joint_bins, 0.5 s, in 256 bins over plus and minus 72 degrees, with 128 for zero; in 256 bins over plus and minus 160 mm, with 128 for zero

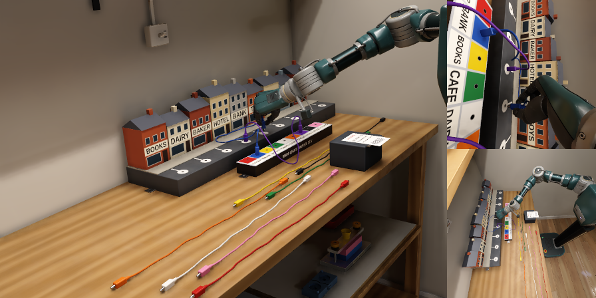R joints 87 35 -112 82 21 -33 35, 733 -131 91, 57 -38 -73, 64 76 10, 4, tips 16 29 125, 18 51 125, 6 45 62, -10 44 55, -22 42 50. Torso joints 693. Base. Camera -220 1153 550, 62 -71 -32, -77 -64 -8

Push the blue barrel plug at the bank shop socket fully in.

125 129 130 126 125 131 130 0 128 128 128 128 128 128 128 128 128 128 128 128 128 128 128 128 128 128 128
